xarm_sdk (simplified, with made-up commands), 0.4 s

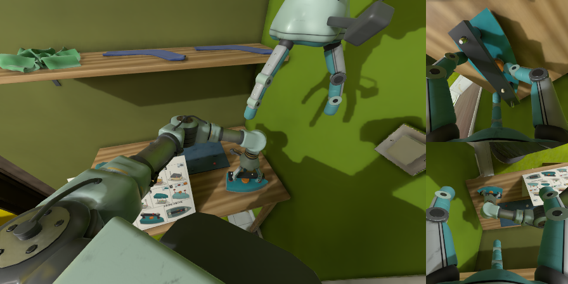R 383 24 587, 0 0 -100, 0 100 0, 142, tips 0 -82 147, 71 41 147, -71 41 147. L 535 56 96, 0 1 -100, 93 37 1, 80, tips 0 22 146, 53 -31 147, -53 -31 147. Base. Camera 101 35 716, 65 30 -70, 42 -91 0
right.set_servo_cartesian([382.9, 23.7, 586.6, -180.0, -0.1, 179.9])
right.set_gripper_position(850)
right.move_thumb(0.0, -81.8, 146.7)
right.move_index(70.7, 40.8, 146.7)
right.move_middle(-70.7, 40.8, 146.7)
left.set_servo_cartesian([535.4, 56.5, 96.1, 179.7, -0.6, 111.6])
left.set_gripper_position(479)
left.move_thumb(0.0, 21.5, 146.2)
left.move_index(52.6, -31.4, 146.7)
left.move_middle(-52.8, -31.4, 146.7)
base.move(0.0, 0.0, 0.0)

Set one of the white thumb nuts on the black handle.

right.set_servo_cartesian([383.0, 23.7, 586.5, -180.0, -0.1, 179.9])
left.set_servo_cartesian([534.8, 56.0, 104.5, 179.7, -0.6, 111.5])
left.set_gripper_position(451)
left.move_thumb(0.0, 21.4, 146.3)
left.move_index(50.2, -28.8, 146.9)
left.move_middle(-50.0, -28.9, 146.6)
base.move(0.0, -0.1, 0.0)
